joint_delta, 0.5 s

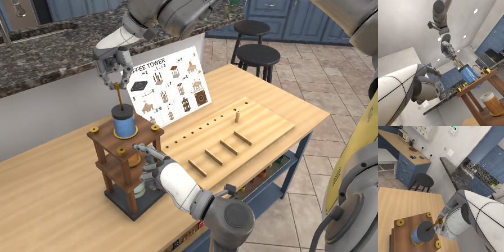R joints 107 40 -94 103 76 -49 60, 664 74 465, -1 -1 -100, 80 60 -1, 3, tips 16 36 134, 17 63 135, 7 48 68, -11 46 60. L joints 10 43 -61 130 -68 -75 88, 495 171 329, 86 6 -50, -50 -3 -87, 0, tips 27 -85 102, 31 -118 131, 5 -44 70, -11 -40 63. Torso joints 861. Base. Camera 186 463 836, 42 -64 -65, -83 -56 2

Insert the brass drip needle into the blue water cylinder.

R495499498502492502505497t500512497i502488496m500500500r500500500 Lt500500500i499501501m500500499r500500500 B500500500
